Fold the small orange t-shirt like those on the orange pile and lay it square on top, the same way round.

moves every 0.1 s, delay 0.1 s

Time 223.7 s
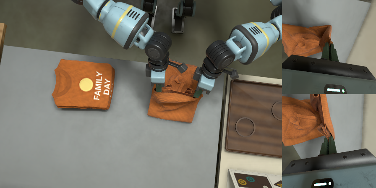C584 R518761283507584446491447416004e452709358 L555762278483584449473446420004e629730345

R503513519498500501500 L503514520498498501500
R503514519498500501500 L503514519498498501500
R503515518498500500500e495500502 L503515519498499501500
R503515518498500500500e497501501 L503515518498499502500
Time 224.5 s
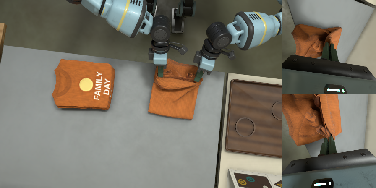C584 R521774299506580440492440420004e447711359 L557774295482580442480440423004e640738350

R502518516498500500500 L502517516498498501500
R502518515498500500500 L503518516498498501500
R503517515497500500500 L503519515498499501500
R503518515 L502518515498499501500
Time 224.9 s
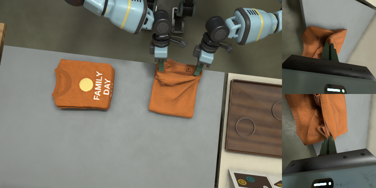C584 R522781306506578437492438422004e447716359 L558782302482578440483437424004e643743353

R502517512498500501500 L502516513498499501500
R502515510498500501500 L502515510
R502511508 L501512508499500501500e503513507
R500508505499500500500 L501508505e502513507
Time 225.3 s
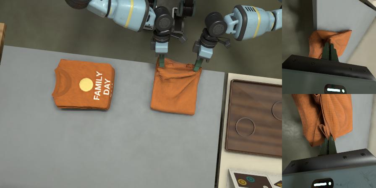C584 R523789311505576435492435424004e448721358 L559790308482576437485435426004e645748356

R500504503 L501504503
R500501501 L500501501
hold
hold
hold
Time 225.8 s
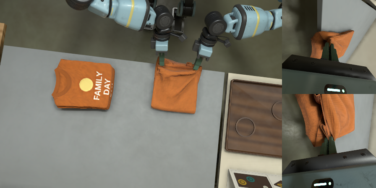C584 R523791313505575434492435425004e448722358 L559792309481575437485434426004e645752358

hold
R500499501 L500499501
R501498502 L501498502
R502498504 L502497504499499500500
R503498506 L503498506
R503498507 L503499506
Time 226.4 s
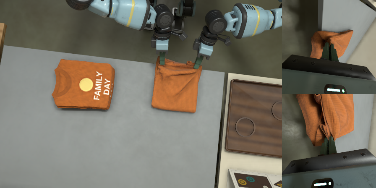C584 R524790314506575434492435425004e448722358 L560791311482575436486434427004e646752358

R502499506 L503499506e502506504
R502501506499500500500 L502501506e503510506
R503503506 L502503506499500501500e503510507
R502505505499500500500 L502505505e503507506
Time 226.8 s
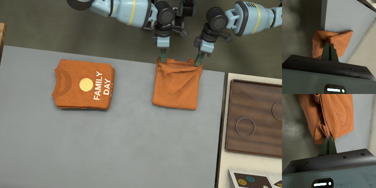C584 R525790317506574433492434425004e449722358 L561791313481575436486434427004e647754360

R501506504 L502506503499500500500
R501505503 L501505502
R501504503 L500504502
L500502501
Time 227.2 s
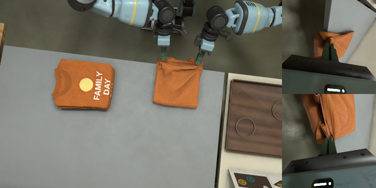C584 R525792319506574433492433426004e450724357 L562793315481574435486433427004e648756362

hold
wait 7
R500502501499500500505 L500501501500500500505
R500503502499500501515 L500502502500500500515
R501503504e502499499 L500503504
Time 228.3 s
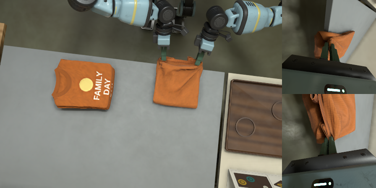C584 R525793319505573432492433426011e450725357 L562794315481574435486433427015e648757362

R501502505500500500507e502498499 L501503506500500501506e502508505
R501501507 L502501508500501502500e505510509
R501500509500500500507 L502500508500501502506e506509509
R501499509 L502498508500501503500e506506510
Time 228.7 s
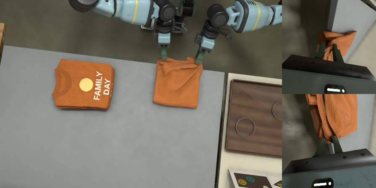C584 R526794322505573432493433426031e451725357 L562795318479573435486432428031e649760365

R500500509499500501507 L502500509500501504506e508507512
R500498509498501502500 L503499509500501505500e511506513
R500498509498502502508 L504499509500502506506e512505515
R500497509498502502500 L504497508499502506500e513503515
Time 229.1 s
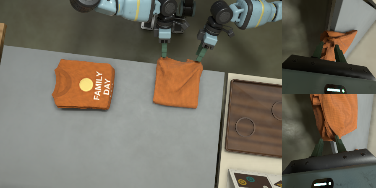C584 R526793326503572431493431428045e452725357 L563795322474572436490432428043e652762369

R499498507498502502512 L504498507499502506509e513502516
R499499504498502502500 L504499504499503506500e514501516
R499500502498501502516 L505499502499504506512e514500517
R499501500498501502500 L504501500498505506500e514501518
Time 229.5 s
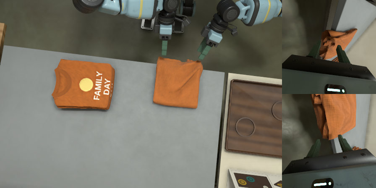C584 R525793328499570429493429430066e455725356 L565794324465568436493430429059e658763376

R498501497498502502518 L504502499498506506513e513502520
R498503496498502502500 L504503498498506507500e513503521
R498503495498502502514 L504504497498506507509e511502519
R497504494498502502500 L503504496497506506500e509501515
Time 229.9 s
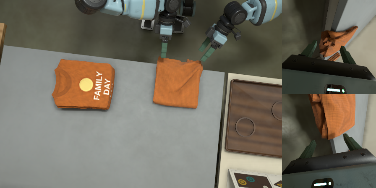C584 R525794327496568427493426433098e457726355 L567795324453562438493427432084e664764385

R497504493498501502505 L503504496498505505504e507499512
R498503495498501501500 L503503497499504504500e505500509
R499502496499501501500 L503502497499502503500
R499502498 L501502498499501501500
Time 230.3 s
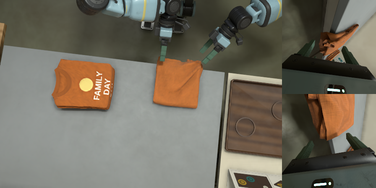C584 R524795325493565425494424435108e458727355 L568796322444557440494425434090e667764390

hold
hold
L500500500
L500500500500500500503
R500501498 L498500497
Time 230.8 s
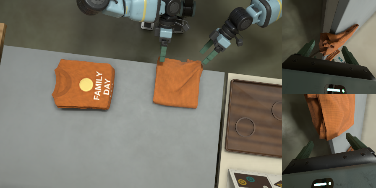C584 R523795324492565425494424435108e458727355 L568797322444557440493424435090e667764391

R500501495 L496501494500500500507e493509499
R499503492 L493502491e489515500
R499505491 L491504490500500500508e487517498
R499507491500500499500 L492506489e487514496
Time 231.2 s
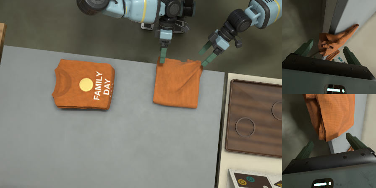C584 R523796322492565425494424435108e458727355 L567797320444557440493424435100e664768390

R499509492 L493508490
R499511493 L495509491
R499513495 L496512493
R499514497 L497514495
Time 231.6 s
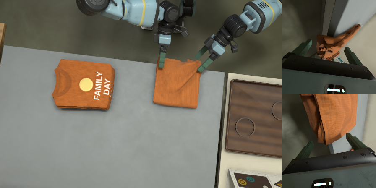C584 R523800319493566425493424435108e458729355 L563801315444557440493424435108e660773389

R500514498 L498515497
R500511499 L499512498
R500508500 L500508499
R500504500 L500504500
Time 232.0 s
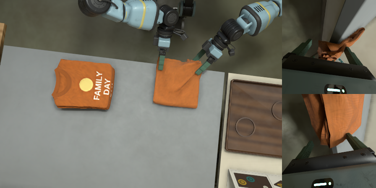C584 R523805318493565425493424435108e459733356 L563806313444557440493424435108e657775389

hold
hold
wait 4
L500501500
R500501500
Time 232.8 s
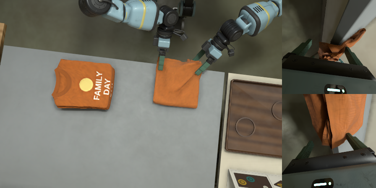C584 R523806318493565425493424435108e459734356 L563807313444557440493424435108e657776389

L500502500
R500502500 L500502500
L500502500
R500502500 L500502500
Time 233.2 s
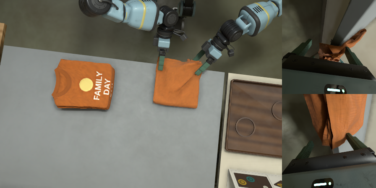C584 R523807317493565425493424435108e459734356 L563808313444557440493424435108e657776390

L500502500
L500502500
R500501500 L500502500
R500502499 L500502499
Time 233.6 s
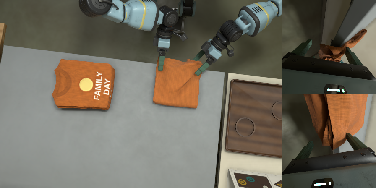C584 R523807317493565425493424435108e459734356 L563809313444557440493424435108e657777390

R500502497 L500502498
R500502495 L500502497
R499501493 L500502496
R499501491 L500502495
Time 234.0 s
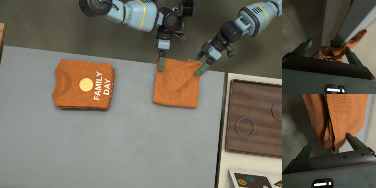C584 R523808316493565425493424435108e459735356 L562809313443556440493424435108e657777390

R499501490 L499502494
R499501491 L499502494
R499501492 L500502495
R499501494 L500502496
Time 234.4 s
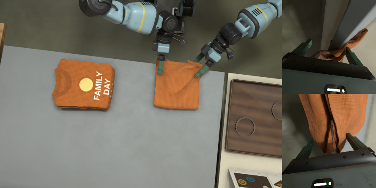C584 R522808312493565425493424435108e459735356 L562809310443556440493424435108e656777389

R500501496 L500502497
R500501497
hold
hold
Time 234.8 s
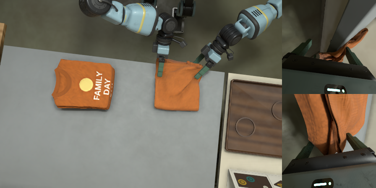C584 R522808311493565425493424435108e459735356 L562809309443556439493424436108e655777388

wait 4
R500499499
R499498499
R499496498
R500494497500500500497
R500493497
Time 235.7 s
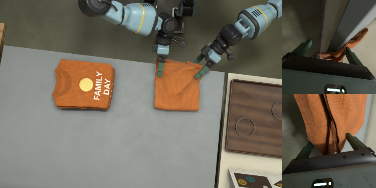C584 R522807310493565425493424435108e458734356 L562809309443556439493424436108e655777388

R500492498
R499491498
R499492499499500501497
R500493500
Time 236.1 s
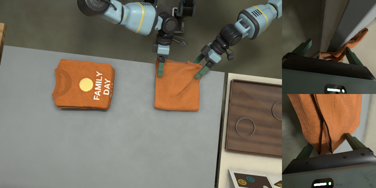C584 R522804309493565425493424435105e458732356 L562809309443556439493424436108e655777388

R501492500500500500491
R500491499
R499492500499501500491
R500492502
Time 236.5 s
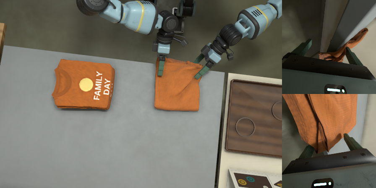C584 R522800309492565424494424436093e457730356 L562809309443556439493424436108e655777388

R501492503499500500490
R501493503
R500493503499500500488
R500492504498500500500
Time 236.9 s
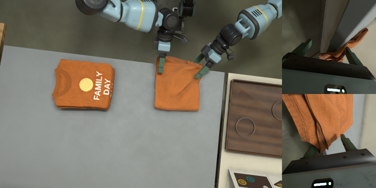C584 R522797311492564423493423437074e457728356 L562809309443556439493424436108e655777388

R501491504498500501489
R501493503498500501500
R501496502498500500497
R499499497
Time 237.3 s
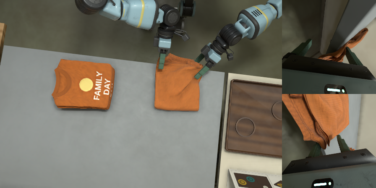C584 R522793312491561421494421439051e457727355 L562809309443556439493424436108e655777388

R499500493
R499501491e500497500
R499501491500500500497e500497500
R499501491e500499500
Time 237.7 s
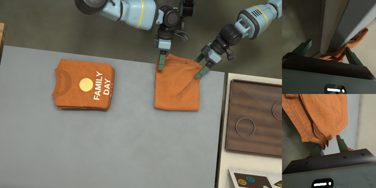C584 R522793310491560421494420440048e457726355 L562809309443556439493424436108e655777388

R499501491e499500500
R500501492e499500500
R499501493e499500500
R500501495e499500500
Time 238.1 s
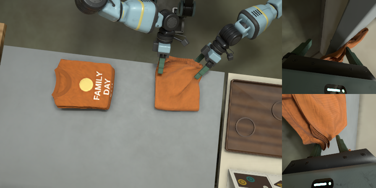C584 R522793307491560421494420440045e457726355 L562809309443556439493424436108e655777388

R500500497e499499500
R500500498e500498500
hold
hold
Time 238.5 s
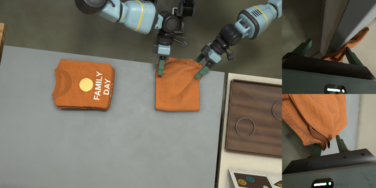C584 R521793305491560421494420440045e457726355 L562809309443556439493424436108e655777388

hold
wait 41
R500501500500500500497 L500500499
R500501500500500500493 L501499498
R500502501 L502498498
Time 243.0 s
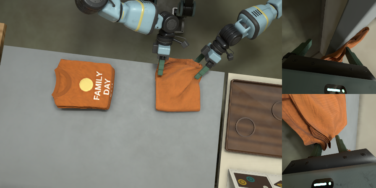C584 R521793305491560421494420440038e457726355 L562809309444556440493424435108e655777388

R500502501500499500495 L502496497501500500500
R500502502 L502494497501500500500
R500502502500500500494 L502493496501500500497
R501503502 L502492496501500500500
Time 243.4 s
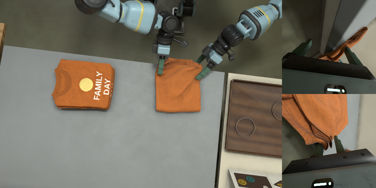C584 R521794306492560421494420440027e457726355 L563807308444557440493425434106e656775387

R501503502500500500492 L503492496
R500503502 L503492496
R500503502500500500495 L502492495500500500496
R500503502 L501493495
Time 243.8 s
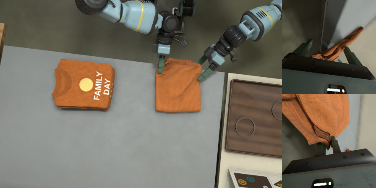C584 R522795307492560421494420440014e457727355 L564804306444557441494425434101e657773385

R501502502500500500495 L501493496500500500492
R501502501 L501493499
R500502501500500500497 L501492501499500500491
L501491502e504495498
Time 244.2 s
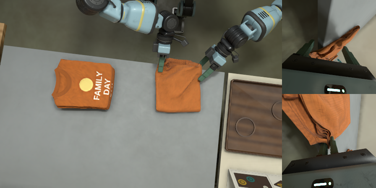C584 R522796307492560421494420440007e458728355 L565801305444557441493425434086e657772384

R500501501 L500492503499500500489
L500492504
L500491504499500500488
L500491505
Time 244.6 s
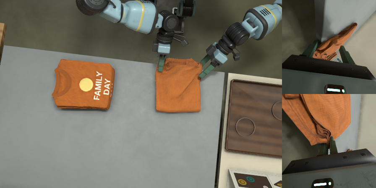C584 R522796307492560421494420440007e457728355 L565797306444556440493424435066e658771384

L500491504499500500491
L500495503499500500500
L499498500499500500496
L497500495
